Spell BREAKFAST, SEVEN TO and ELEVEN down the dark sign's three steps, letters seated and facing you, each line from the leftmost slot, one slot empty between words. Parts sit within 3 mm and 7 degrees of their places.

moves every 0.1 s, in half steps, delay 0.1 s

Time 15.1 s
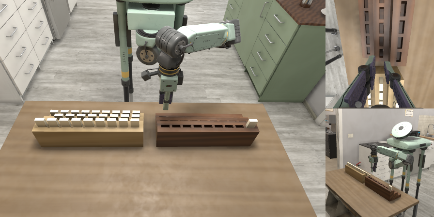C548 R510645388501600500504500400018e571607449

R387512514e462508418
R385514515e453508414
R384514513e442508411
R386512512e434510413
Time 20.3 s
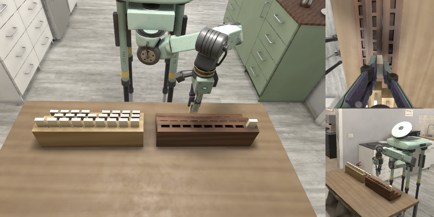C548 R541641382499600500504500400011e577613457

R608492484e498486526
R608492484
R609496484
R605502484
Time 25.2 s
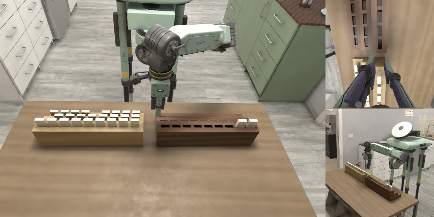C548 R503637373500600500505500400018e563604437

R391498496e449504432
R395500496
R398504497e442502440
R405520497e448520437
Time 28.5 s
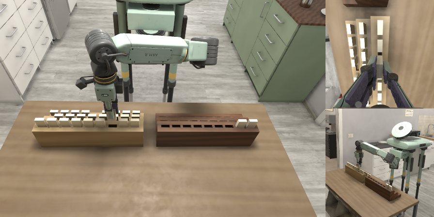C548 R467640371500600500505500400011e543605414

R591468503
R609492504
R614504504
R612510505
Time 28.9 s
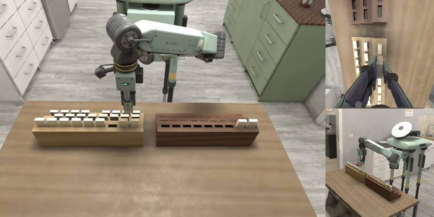C548 R485632372499600499505499400011e552606422

R609510504
R609510504e549512560
R612510505e543498570
R610510506e539506563
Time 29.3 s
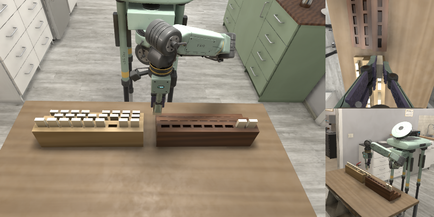C548 R508634373499600500505500400011e565611433

R608510505e533504560
R609510504e526496561
R612510505e523502554
R609510504
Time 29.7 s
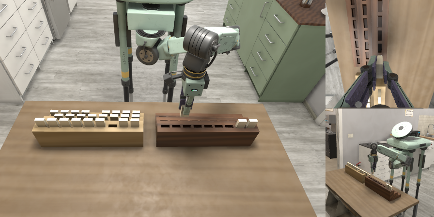C548 R532636374500600500505500400011e572611447

R609510504e515504540
R609510504e510492543
R609514504e509500534
R598528504
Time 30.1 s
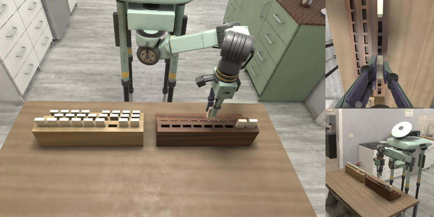C548 R556638375499600500505500400011e576612456

R586540503
R554542503
R518534499
R502522499
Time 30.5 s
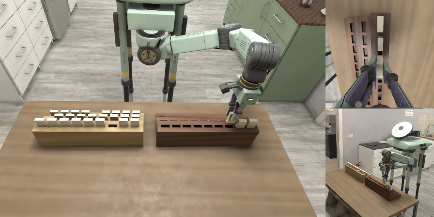C548 R574645376499600500505500400011e579617460

hold
hold
hold
R497502499
R497506499
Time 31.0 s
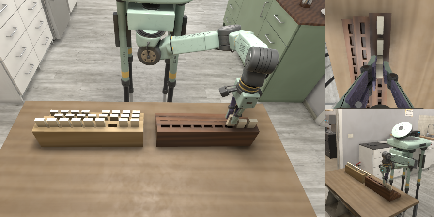C548 R574648376500600500505500400011e579619461

R498510501
R500512500
R500512500e500496504
R500512500e498492505
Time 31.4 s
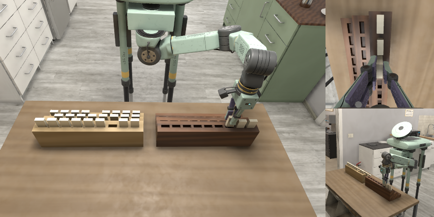C548 R574650376500600500505500400011e580619461

R500510500e498492505
R500512500e500496504
R498512501e500496504
R498512501e499496507
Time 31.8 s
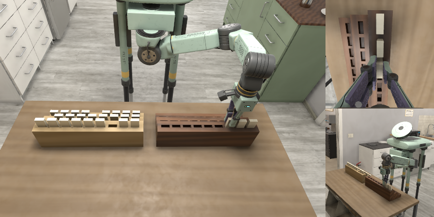C548 R574653376500600500505500400011e580618462

hold
hold
hold
R500500500500500500510
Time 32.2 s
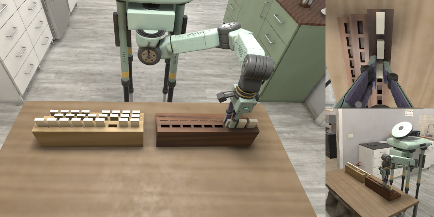C548 R574654376500600500505500400011e579617463

R499500498500500500507
hold
hold
R501496502
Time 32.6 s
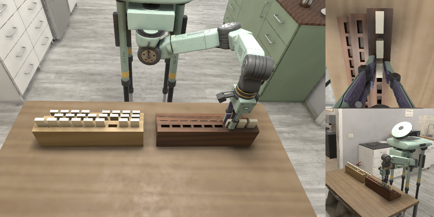C548 R573654376500600500505500400018e579617463

R501478502
R496454500
R480432502
R460426501
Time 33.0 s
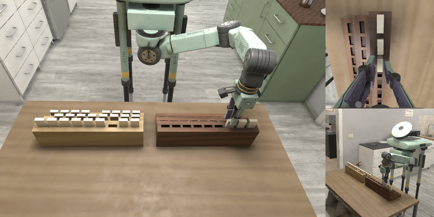C548 R573648376500600500505500400018e578615462

R429444504e487478484
R405472506
R394496506
R392506507e493498479
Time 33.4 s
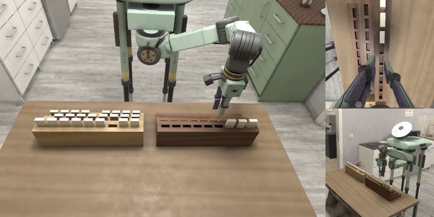C548 R557638377501600500505500400018e575610460

R390508508e493500474
R392510507
R390508508
R387510507
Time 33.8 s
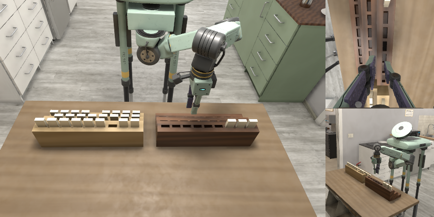C548 R533639379501600500505500400018e573608455

R392508507
R392508507
R390508508e475502438
R389510506e471506434
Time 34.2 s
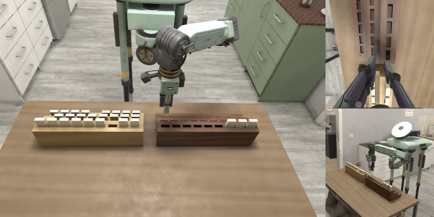C548 R510641380501600500505500400018e568604447

R389510506e466512425
R389508506e457508425
R390508508e450502429
R394510506e445508428
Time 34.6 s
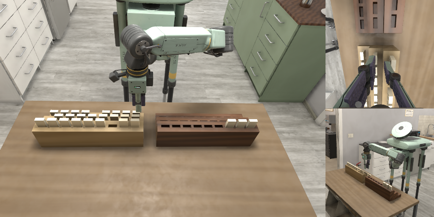C548 R486643381501600500505500400018e560605431

R394510506e439506431
R394516506e436516428
R404528507e439522435
R423540505
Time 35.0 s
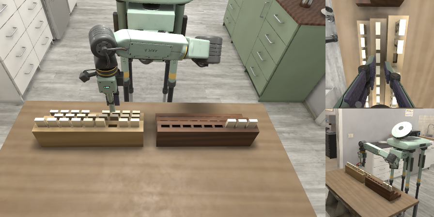C548 R464646383501600500505500400018e547606416

R456542503
R485532501
R499518498
hold
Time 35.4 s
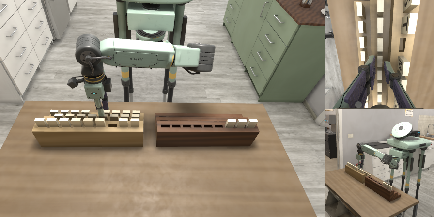C548 R455653383501600500505500400018e540609409

hold
hold
hold
R503524501
R503548501
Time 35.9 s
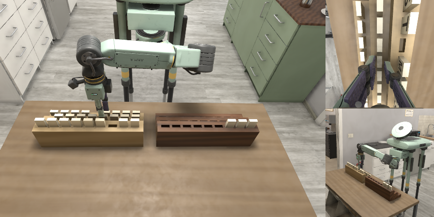C548 R456654383500600500505500400018e540610409

R503548501
R501532502
R500516500
hold
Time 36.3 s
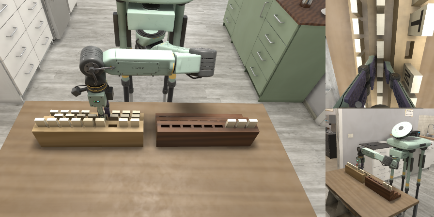C548 R456663384500600500505500400018e542614408

hold
R500500500500500500482
hold
R500500500
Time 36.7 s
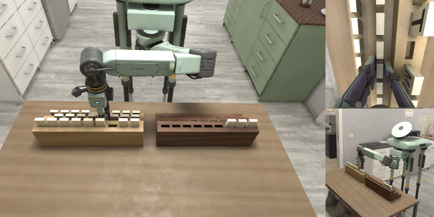C548 R456663383500600500505500400014e542614408

hold
hold
hold
R500496500
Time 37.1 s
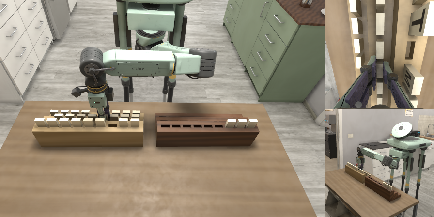C548 R456663383500600500505500400011e542614408

R500482500
R500466500
R500452500
R503440501
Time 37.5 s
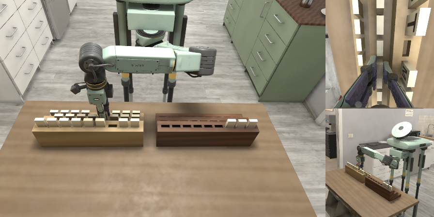C548 R456658383500600500505500400011e542612408

R513426500
R530420497
R563438495
R592460493
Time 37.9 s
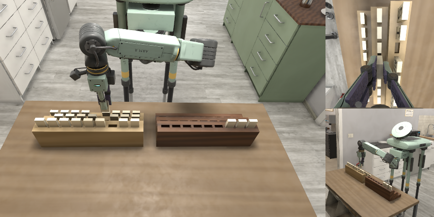C548 R461643383500600500505500400011e542607412

R607482492
R609496491
R612502492
R612502492e560516560
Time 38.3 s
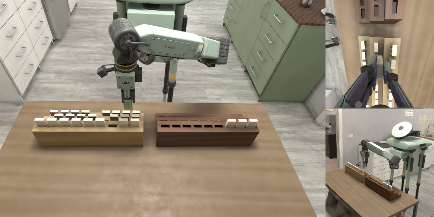C548 R483639381500600500505500400011e555610421

R613502491e554502571
R613500493e549504569
R610500492e538494570
R613502491e535498568
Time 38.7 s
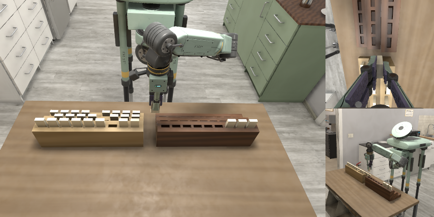C548 R507639380500600500504500400011e567613435

R613500491e528496564
R612502492500500500500e522494561
R610500492e518500549
R612500492
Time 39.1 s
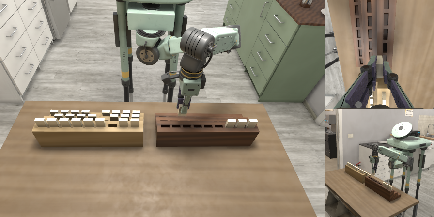C548 R531639378499600500505500400011e573612449

R611502490e512502534
R611508490e506490536
R601518493e508500527
R585532492
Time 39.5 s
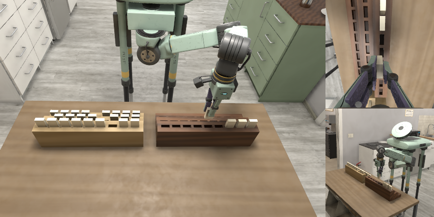C548 R555640376499600500505500400011e576613456

R552538495
R521536497
R503522501
hold
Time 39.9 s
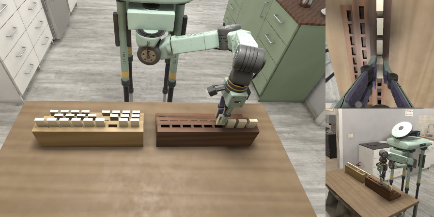C548 R564648376500600500505500400011e579617459

hold
hold
R499502498
R499506498
R497510499
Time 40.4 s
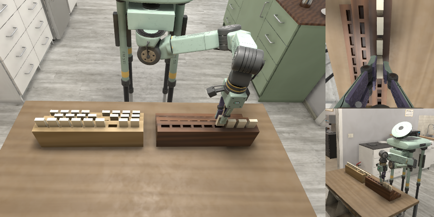C548 R564648376500600500505500400011e579618459

R498512501
R500512500
R500512500
R500512500
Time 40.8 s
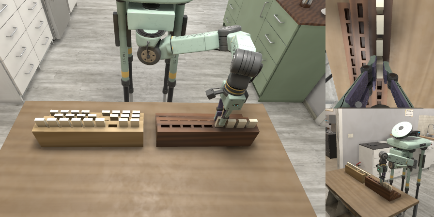C548 R564651376500600500505500400011e579619460

R500512500
R500512500
R500512500
R500508500
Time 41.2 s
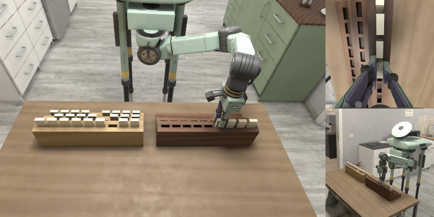C548 R564653376500600500505500400011e580620460

hold
hold
R500500500500500500510
R500500500500500500507
hold
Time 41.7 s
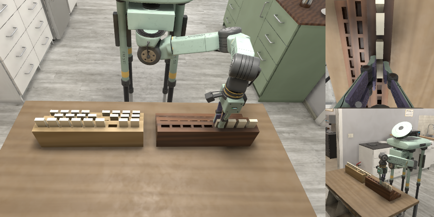C548 R564654376500600500505500400012e580621460

hold
R500496500
R500476500
R496456500
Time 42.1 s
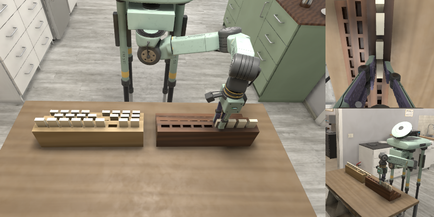C548 R564654376500600500505500400018e580620460

R485438501
R467438507
R434458513
R405486518
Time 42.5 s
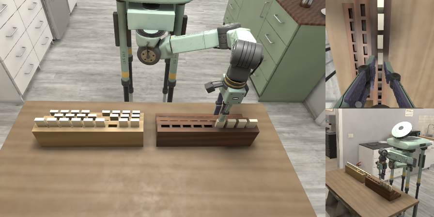C548 R560642376500600500505500400018e577614459

R392504520
R389514522
R386518521
R388516520e484480479
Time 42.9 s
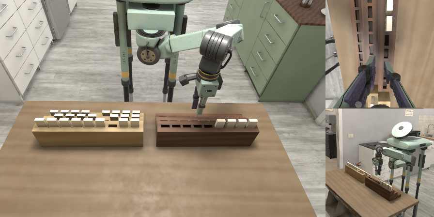C548 R539642380501600500505500400018e575611457

R386516521e479476475
R388516520e477476470
R390518519e481498449
R388518520e479508436
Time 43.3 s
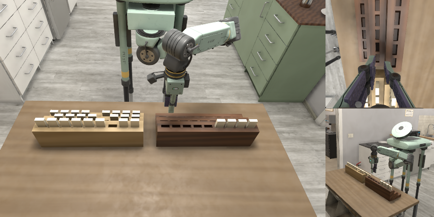C548 R515645385501600500505500400018e571606451

R388518520e474518423
R387516523e464512422
R389516522e455500426
R391516521e448506421
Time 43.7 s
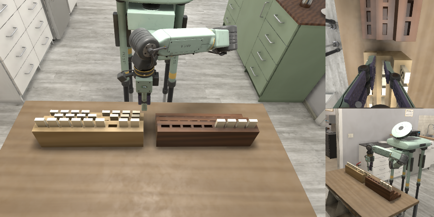C548 R491649389501600500505500400018e565608436

R390518519e439508417
R390524519e432518414
R399534519e432514425
R414544517e439526435
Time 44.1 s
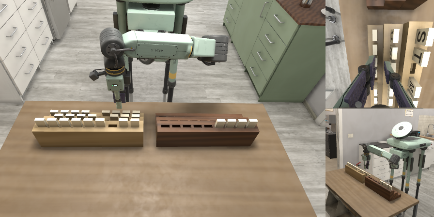C548 R467653394501600500505500400018e552609419

R450544509e464540451
R480538504e489538472
R497522499
hold
